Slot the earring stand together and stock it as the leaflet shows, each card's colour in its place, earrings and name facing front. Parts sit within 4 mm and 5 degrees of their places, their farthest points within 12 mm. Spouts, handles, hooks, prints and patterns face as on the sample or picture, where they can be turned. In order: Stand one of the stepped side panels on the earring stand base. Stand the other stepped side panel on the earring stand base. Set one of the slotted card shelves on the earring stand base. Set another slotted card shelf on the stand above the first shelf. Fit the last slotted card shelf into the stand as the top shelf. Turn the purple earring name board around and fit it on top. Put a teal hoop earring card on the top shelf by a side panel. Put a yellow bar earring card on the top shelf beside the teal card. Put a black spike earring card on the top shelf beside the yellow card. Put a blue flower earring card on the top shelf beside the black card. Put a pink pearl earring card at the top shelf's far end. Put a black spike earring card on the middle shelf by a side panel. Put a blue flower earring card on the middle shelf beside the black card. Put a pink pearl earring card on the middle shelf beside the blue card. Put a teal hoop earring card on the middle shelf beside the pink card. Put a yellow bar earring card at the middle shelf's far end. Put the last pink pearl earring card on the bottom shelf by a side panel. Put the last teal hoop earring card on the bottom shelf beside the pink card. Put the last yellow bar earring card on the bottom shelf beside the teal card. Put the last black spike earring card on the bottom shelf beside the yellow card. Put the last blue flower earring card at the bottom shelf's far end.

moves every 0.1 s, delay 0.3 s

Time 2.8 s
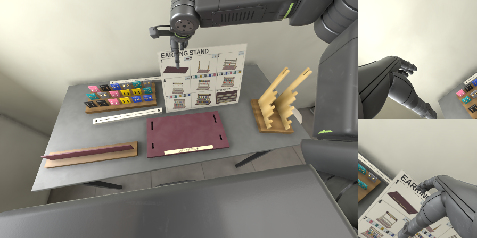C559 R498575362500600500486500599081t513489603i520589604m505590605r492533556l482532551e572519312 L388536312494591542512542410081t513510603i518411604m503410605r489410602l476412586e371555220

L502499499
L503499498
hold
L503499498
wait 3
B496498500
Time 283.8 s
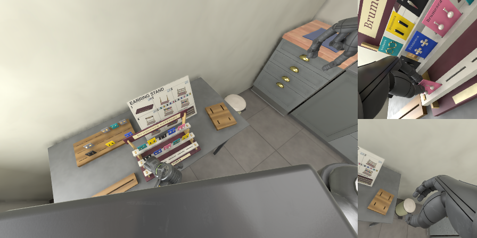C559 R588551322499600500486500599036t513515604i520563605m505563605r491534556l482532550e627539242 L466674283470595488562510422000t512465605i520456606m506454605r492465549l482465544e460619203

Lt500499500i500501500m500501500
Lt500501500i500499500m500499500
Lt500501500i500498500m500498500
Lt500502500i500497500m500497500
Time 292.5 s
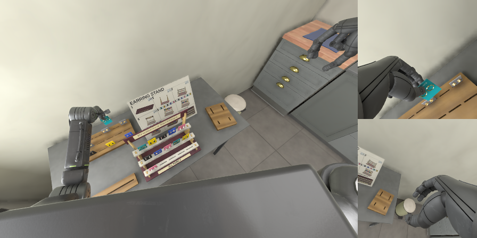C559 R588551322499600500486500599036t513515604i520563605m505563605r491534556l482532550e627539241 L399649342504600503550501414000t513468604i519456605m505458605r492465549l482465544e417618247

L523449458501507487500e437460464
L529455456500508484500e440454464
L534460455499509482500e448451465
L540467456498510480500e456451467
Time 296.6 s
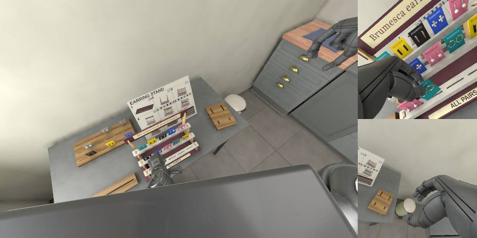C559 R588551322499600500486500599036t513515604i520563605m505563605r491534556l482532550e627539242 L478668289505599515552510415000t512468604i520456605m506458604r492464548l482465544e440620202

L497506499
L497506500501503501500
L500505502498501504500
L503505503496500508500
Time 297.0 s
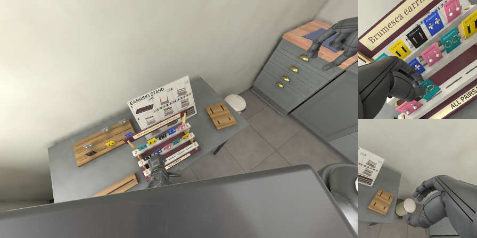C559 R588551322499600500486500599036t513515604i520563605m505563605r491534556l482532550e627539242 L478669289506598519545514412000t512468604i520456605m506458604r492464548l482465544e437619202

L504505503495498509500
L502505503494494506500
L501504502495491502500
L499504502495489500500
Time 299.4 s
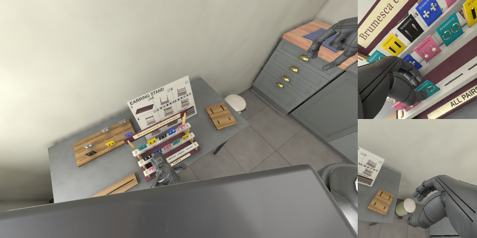C559 R588551322499600500486500599036t513515604i520563605m505563605r491534556l482532550e627539242 L478673290495600509554510416018t513476604i520446605m506445605r492466552l481466547e447622206

L501500498507494506500e516498495
L501500498508494507500
L501496498507495506500e518496492
L500493498506497506500e515495491
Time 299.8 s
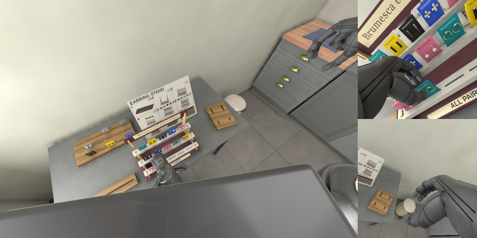C559 R588551322499600500486500599036t513515604i520563605m505563605r491534556l482532550e627539242 L478673290492599512556514418019t513477604i520445605m506445605r492466555l482467549e448622206

L500489498506499505500e513494490
L500487498506500505500e510495490
L500485498506500505500e507496492
L498483498505500504500
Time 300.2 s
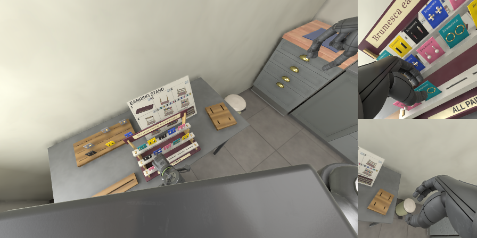C559 R588551322499600500486500599036t513515604i520563605m505563605r491534556l482532550e627539242 L478673290485597519559524423019t513477604i520445605m506445605r492466555l482467550e454620203

L490477496504500501500
L480471494503499498500
L463469492501499495500
L448472491500498494500
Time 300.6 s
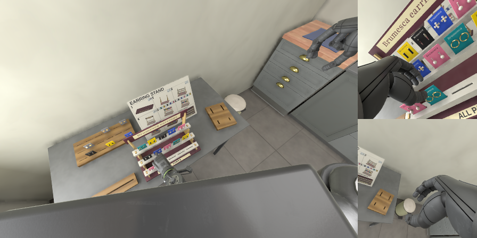C559 R588551322499600500486500599036t513515604i520563605m505563605r491534556l482532550e627539242 L478668290480595525558532425019t513477604i520445605m506445605r492466555l482467550e456619201

L437478493499498492500
L431486498498499491500
L429494504497500490500e458490490
L429501510496501490500
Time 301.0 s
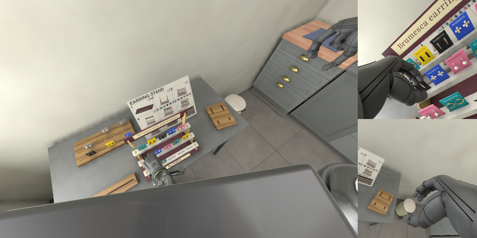C559 R588551322499600500486500599036t513515604i520563605m505563605r491534556l482532550e627539242 L468658288483595527560532426019t513477604i520445605m506445605r492466555l482467550e449617194

L431508517496502490500
L433513522495503489500
L435517527495503489500
L437521531495504489500e443492533
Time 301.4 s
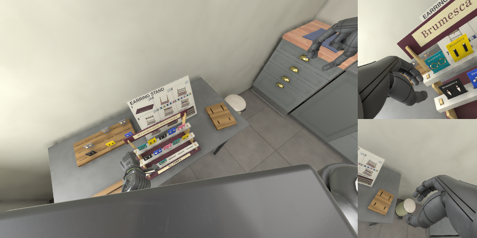C559 R588551322499600500486499599036t513515604i520563605m505563605r491534556l482532550e627539242 L447656288494597523563522426019t513477604i520445605m506445605r492466555l482467550e435613190

L440523535496505490500e446491537
L443524538497506490500e450489541
L446525539499506491500e457489542
L449524539501506491500
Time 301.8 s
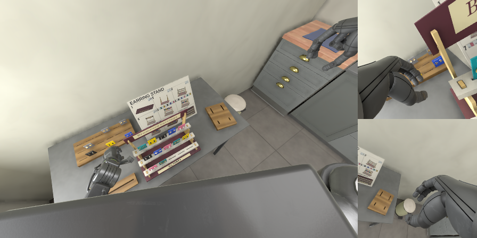C559 R588551322499600500486499599036t513515604i520563605m505563605r491534556l482532550e627539242 L428660295505598518562511423019t513477604i520445605m506445605r492466555l482467550e417612198

L455523535502506493500
L462520529503505494500
L471517522503504495500
L480514514503503496500
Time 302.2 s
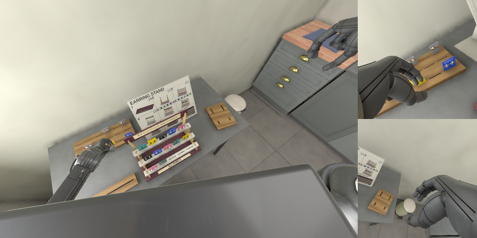C559 R588551322499600500486500599036t513515604i520563605m505563605r491534556l482532550e628539242 L409670309518597514556501418019t513477604i520445605m506445605r492466555l482467550e402608211

L488510507
hold
hold
L500500499
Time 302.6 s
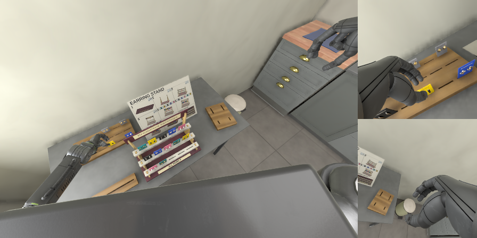C559 R588551322500600500486500599036t513515604i520563605m505563605r491534556l482532550e628539241 L399676318526595516552500415019t513477604i520445605m506445605r492466555l482467550e396605221

hold
hold
hold
hold
L501500499
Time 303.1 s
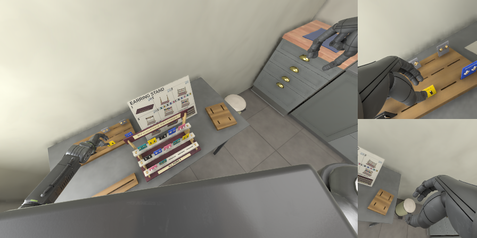C559 R588551322500600500486500599036t513515604i520563605m505563605r491534556l482532550e628539242 L397677319526595517551501414019t513477604i520445605m506445605r492466555l482467550e395605223

L502500498
hold
hold
L500500499
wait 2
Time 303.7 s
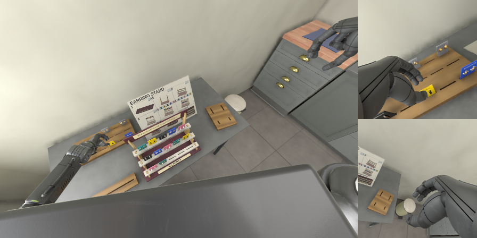C559 R588551322500600500486500599036t513515604i520563605m505563605r491534556l482532550e628539242 L398678318526595516551501414019t513477604i520445605m506445605r492466555l482467550e396605223

L500505499t500495500i500503500m499505500
L500511500
L500515500499500500500i500503500m500505500
L500515500t500496500i500503500m500505500
L499511499t500496500i500503500m500505500
L499506499t500496500i500503500m500505500
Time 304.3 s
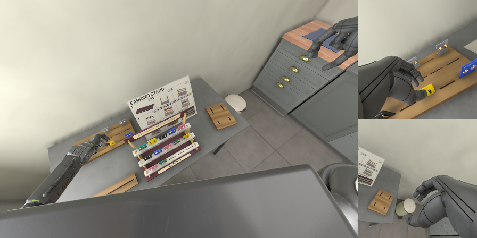C559 R588551322500600500486500599036t513515604i520563605m505563605r491534556l482532550e628539242 L398679318526595516551501414014t513474604i520447605m505448605r492466555l482467550e396606223

Lt500496500i500503500m500505500
Lt500496500i500504500
Lt500501500m500500499
Li500504500m500499499
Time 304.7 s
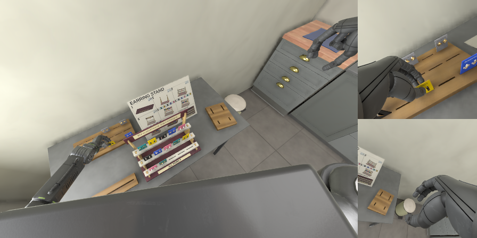C559 R588551322500600500486500599036t513515604i520563605m505563605r491534556l482532550e628539242 L397683319526595516551500414003t513469604i520451605m505455605r492466555l482467550e397607225

Li500504501
L500498499t500496499i500499500m500502500
L500493499t501491498i499501499m500504499r500500499l500500499
L500486498t501491497i499501498r500500497l500500498
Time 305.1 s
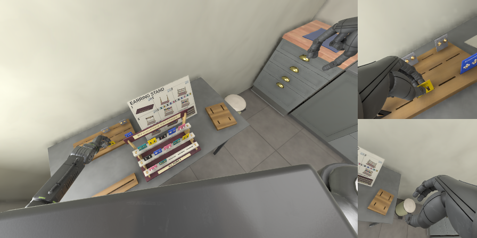C559 R588551322500600500486500599036t513515604i520563605m505563605r491534556l482532550e628539242 L397683319526595516551500414001t513469605i520455605m505455605r492466555l482467550e398607225

L503479495499502499500t500493498i499503499m499504498l501500498
L508474489498504498500i499504499m499505498r500500498l501500498
L517470480496506497500r500500498l501500498
L526468469494508496500m500504498r500500498l500500498
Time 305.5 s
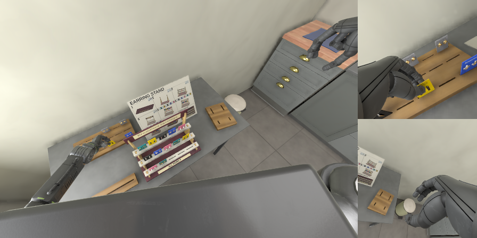C559 R588551322500600500486500599036t513515604i520563605m505563605r491534556l482532550e628539242 L397682319526595516552500414000t513466604i520455605m506456605r492466554l482467549e397607224

L534468462492509495500r500500498l500500498
L540470457492508495500
L543473456492506495500
L546476455492504496500i500503499r499499499l500499499
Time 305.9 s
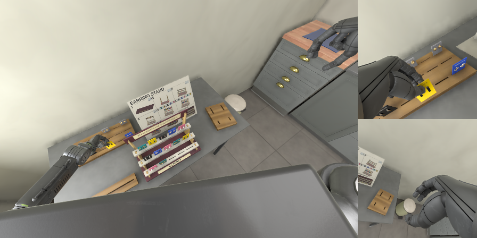C559 R588551322500600500486500599036t513515604i520563605m505563605r491534556l482532550e628539242 L402672313529595511547496412000t513467604i519456605m505457605r492466551l483467546e392601219

L549479457492502496500e498487478
L551481458493501497500e504494479
L553483460494499497500
L555485462495498497500r500499499l500499499
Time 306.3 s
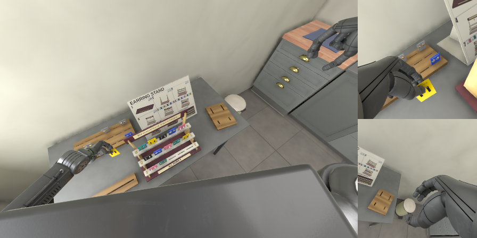C559 R588551322500600500486500599036t513515604i520563605m505563605r491534556l482532550e628539242 L415663299534594500540486409000t513467604i520456605m505457605r492466550l482467545e387593210

L558488465496496498500
L560490470498495499500
L563493476500494500500
L565496482502493500500
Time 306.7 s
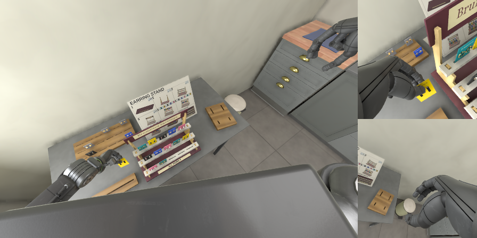C559 R588551322500600500486500599036t513515604i520563605m505563605r491534556l482532550e628539242 L430658287536593494539479411000t513467604i520456605m505457605r491466549l482466544e391593203

L566501491505492500500
L566505500508492501500e569531489
L563510511511493501500
L560513521513495502500
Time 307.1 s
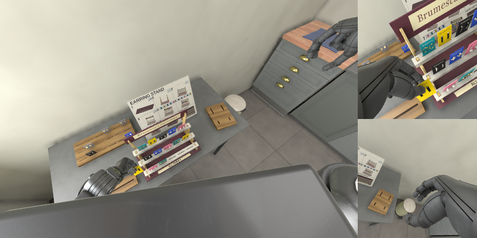C559 R588551322500600500486500599036t513515604i520563605m505563605r491534556l482532550e628539242 L450656278537593494544477413000t513467604i520456605m505457605r491465548l482465544e406604195

L553517529515497502500
L546519534516498502500e541520522
L536520534515500502500e523518529
L526519532513501502500e508516533
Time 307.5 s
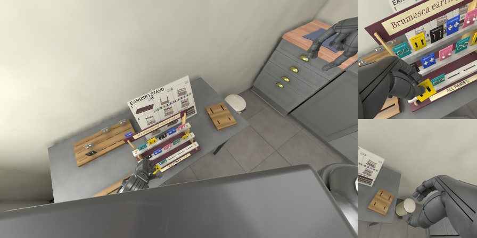C559 R588551323500600500486500599036t513515604i520563605m505563605r491534556l482532550e627539242 L473658280536593508553487416000t513467604i520456605m505457605r491465548l482465544e428613193

L516517525510501501500e500511529
L509514518508501500500e496508523
L504510510e496504514
hold
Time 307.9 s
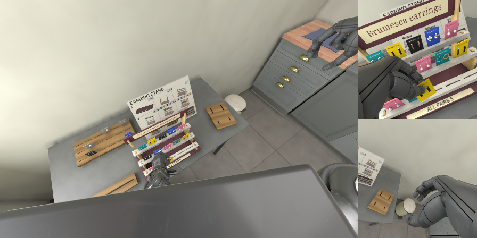C559 R588551322499600500486500599036t513515604i520563605m505563605r491534556l482532550e627539242 L487664291533592524554502416000t513467604i520456605m505457605r491465548l482465544e439619201

hold
hold
hold
hold
